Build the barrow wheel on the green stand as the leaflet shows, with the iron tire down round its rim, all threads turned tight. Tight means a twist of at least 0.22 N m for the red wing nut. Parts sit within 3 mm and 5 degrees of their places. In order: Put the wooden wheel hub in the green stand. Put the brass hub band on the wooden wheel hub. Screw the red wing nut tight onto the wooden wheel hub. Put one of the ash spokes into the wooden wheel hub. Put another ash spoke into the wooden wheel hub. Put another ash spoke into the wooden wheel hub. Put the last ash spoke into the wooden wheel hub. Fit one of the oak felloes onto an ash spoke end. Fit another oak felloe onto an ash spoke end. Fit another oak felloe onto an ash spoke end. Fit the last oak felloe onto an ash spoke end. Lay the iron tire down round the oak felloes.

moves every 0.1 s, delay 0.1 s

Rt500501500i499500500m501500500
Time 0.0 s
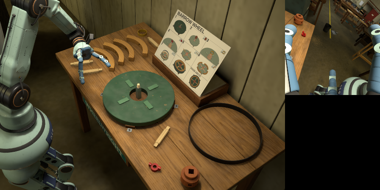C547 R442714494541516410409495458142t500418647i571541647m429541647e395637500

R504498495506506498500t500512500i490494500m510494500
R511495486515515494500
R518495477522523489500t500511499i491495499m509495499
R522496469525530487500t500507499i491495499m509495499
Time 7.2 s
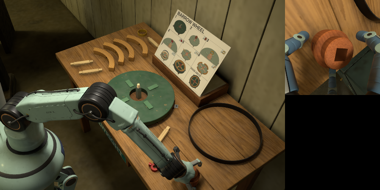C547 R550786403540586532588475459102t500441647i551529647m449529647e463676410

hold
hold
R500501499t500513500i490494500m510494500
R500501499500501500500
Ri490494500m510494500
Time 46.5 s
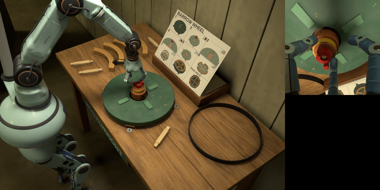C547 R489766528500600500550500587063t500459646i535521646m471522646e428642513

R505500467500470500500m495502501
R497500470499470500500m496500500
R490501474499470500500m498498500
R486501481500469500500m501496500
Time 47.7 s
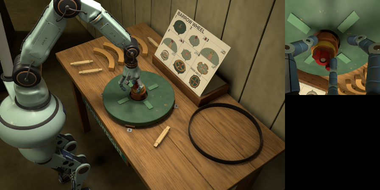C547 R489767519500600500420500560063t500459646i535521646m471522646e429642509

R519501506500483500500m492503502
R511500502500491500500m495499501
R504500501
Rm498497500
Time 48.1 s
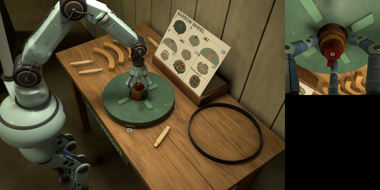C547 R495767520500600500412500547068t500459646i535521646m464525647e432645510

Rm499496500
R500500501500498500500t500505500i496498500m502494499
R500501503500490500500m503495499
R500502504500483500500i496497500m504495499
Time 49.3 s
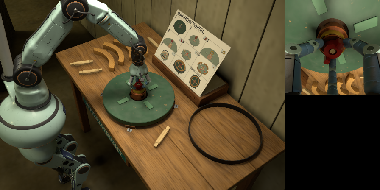C547 R494769524500600500405500530043t500472646i525515646m473516646e433646511

R500500501500521500500t500504500i496497500m504498500
R500500500500541500500t500499500i496497500m504497500
R500500500500551500500t500499500i501500500m504497500
R500501500500552500500m504496500
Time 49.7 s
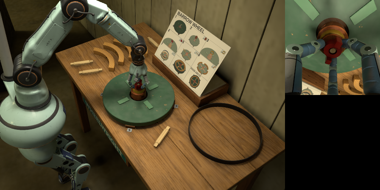C547 R494769524500600500425500566037t500474647i522513647m477515647e433646512

R500501500500552500500i501501500m505496500
R500501500500552500500m505495499
R500500500500552500500m505495499
R500501499500551500500t500505499i494497498m506494497
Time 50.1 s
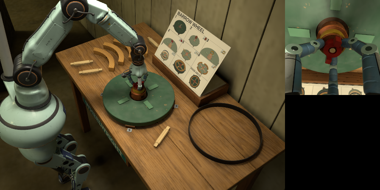C547 R494769524500600500495500600037t500473647i524513647m480514648e433646512

R500501499500550501500t500514495i483490492m517487491
R500500499500548501500t500522490i473485485m525481483
R500500499500543500500t500523488i471485482m526477480
R499500499500537500500i472486484m523476482
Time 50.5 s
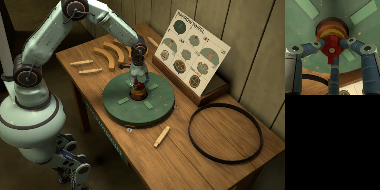C547 R495769524500600500569500572031t500475646i522510646m487518646e433646512

R499499499500528500500t500523489i471488484m519474483
R499499499500520500500t500522489m515471484
R499499500501512500500i469492484m512468485
Ri469494484m510466485
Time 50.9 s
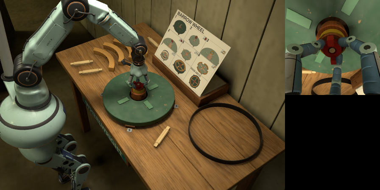C547 R495769524500600500587500549032t500475646i523507645m492521644e433646512

Ri470495485m509465486
Rt501524489i470495485m509464485
R498499499500503499500
R498499499500509499500t501524489i471495486m508462485
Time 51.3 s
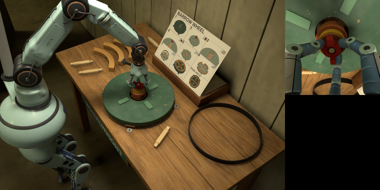C547 R495769524500600500587500549031t500474646i522508645m491520644e433646512

R498499499500514500500
R498499499500511500500
Rt501525488i472496486
hold
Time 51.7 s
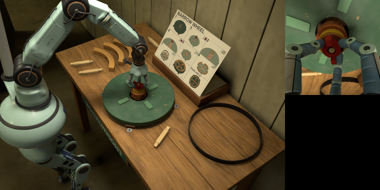C547 R495769524499600499592501539031t500474646i521509645m493521643e433646512

hold
R498499499501499499500t501513495i486496494m507480493
R498499499501491499500t500499500i500499500m501500500
R498499499500474499500t500498500i502501500m499501500
R498499499500461499500t500496500i504501500m497502500
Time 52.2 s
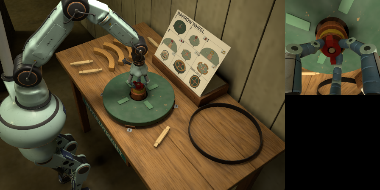C547 R495769524499600500589501546032t500473646i521510645m492521644e433646512

R499500500500471500500t500492500i506502500m488503500
R499500500t500495500i506503500m486503500
Ri505504500m482498501
Ri501503501m489495502
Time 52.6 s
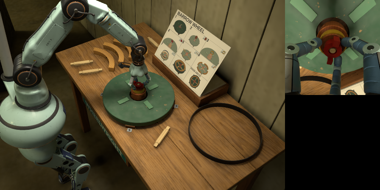C547 R494769524500600500566501575046t500467646i527513646m482524645e433646512

R500498500t500498500i501503500m493494501
R500489500501500498500
R499479502502499495500i501501500m499498500
R491476512503496488500
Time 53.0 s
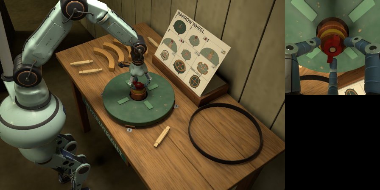C547 R494767524501600500566499575053t500465646i530517646m470519646e431645511

R482481524504492482500
R473489536505489478500
R466497543507486477500
R461501545509485480500
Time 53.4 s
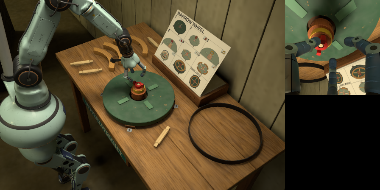C547 R488759534525596507554480582054t500465646i530517646m470518646e416634512

R458503543510485483500
R456505541508485487500
R453507542506484492500
R453509538503484498500
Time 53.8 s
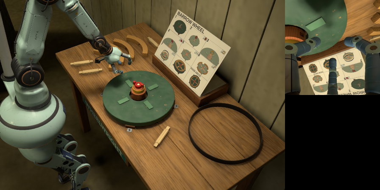C547 R471760554546585527526458587054t500465646i530517646m470518646e406630515

R453510535499484505500
R452511533492483511500
R450512531486483516500
R449514530484483516500
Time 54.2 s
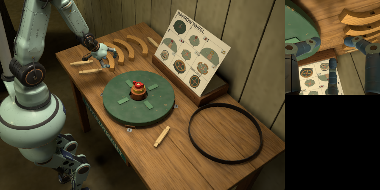C547 R448764571530589533505464593054t500465646i530517646m470518646e402631522

R448518528484483514500
R454521523483484511500
R463522518483486510500
R475522512485490508500
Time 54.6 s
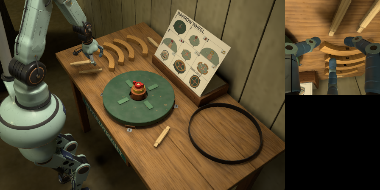C547 R427773581507599514486487598054t500465646i530517646m470518646e402637535

R487519506489494505500
R495511502494498502500
R499504500
hold
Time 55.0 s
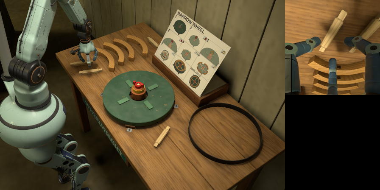C547 R421779583501600500479500598054t500465646i530517646m470518646e403641542

hold
R500513501
R500527501
R501529501
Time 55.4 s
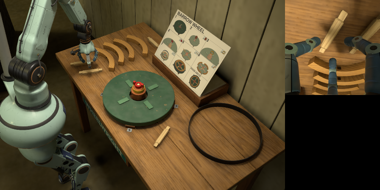C547 R421782583500600500480500598054t500465646i530517646m470518646e404643544

R501524501
R500522500500500500500
R500519499
R500511500
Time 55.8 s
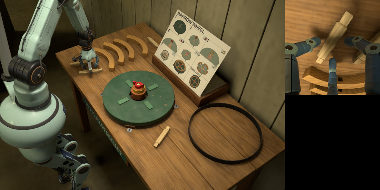C547 R421793583500600500480500598054t500465646i530517646m470518646e408651551

R500504500
hold
hold
Rt500504500i496498500m503497500
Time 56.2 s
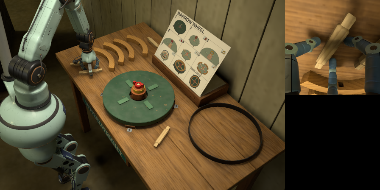C547 R421796583500600500480500598054t500465646i530517646m470518646e409653553

R500501500
Rt500504500i496498500
Rt500504500i496498500m503498500
Rt500504500i496498500m503498500
Rt500504500i496498500m503498500
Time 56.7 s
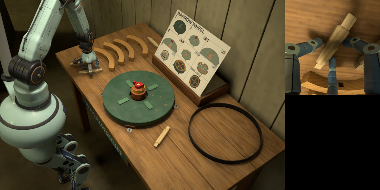C547 R421796583500600500480500598045t500469646i526515646m473515646e409653553

Rt500504500i496498500m503498500
Rt500504500i496498500m503498500
Rt500504500i496498500m503498500
Rt500499500i496497500m504498500
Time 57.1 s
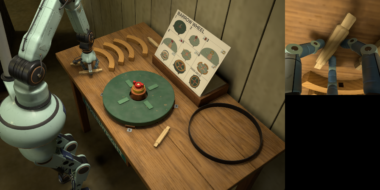C547 R421796583500600500480500598035t500475646i521513647m477513646e409653553

R500498500t500499500i501500500
R500490500m504498500
R501481498500499500500m504498500
R504475488500497500500i501500500m504498500
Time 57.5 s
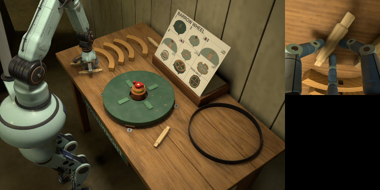C547 R422792583500600500479500598033t500473647i521513647m481511646e408650550

R509473477500495500500m504498500
R515476465500494500500m504498500
R519481456500495500500m504498500
R522485453499495500500m504497500
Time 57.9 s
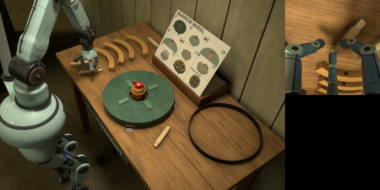C547 R426783571500600501472499596030t500474647i522512647m485509646e407642541

R524488452499495500500m504497500
R526490452499494500500m504497500
R527492453499494500500m504498500
R529494453499495500500m504498500
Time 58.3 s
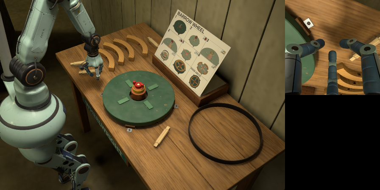C547 R438777547500600501463499593026t500474647i522512647m490506647e411635523

R530495455499495500500m504498500
R532496455499494499500m504497500
R533498456499494499500m504497500
R534500458499495499500t500503499i497498499m503498498
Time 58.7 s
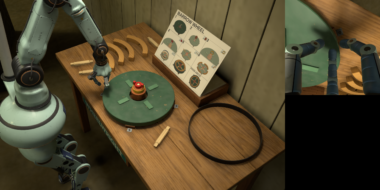C547 R452775528500600501455499589023t500474647i522512647m494503647e415634514

R535501459499495499500t500506498i492495497m506497496
R533503463499495500500t500505500i496498500m502499500
R528506470499495500500i497499501
R519510481499496499500t500502501i499499501m499501502
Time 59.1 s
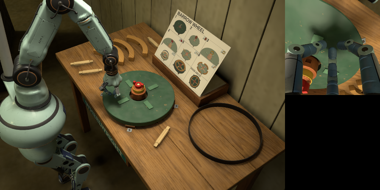C547 R464776513499600501450499586013t500479646i517509645m497501645e421636508

R510513491499497499500t500504501i497498501
R504509497t500504500i496498500
Rt500505500i496498500
Rt500505500i495497500
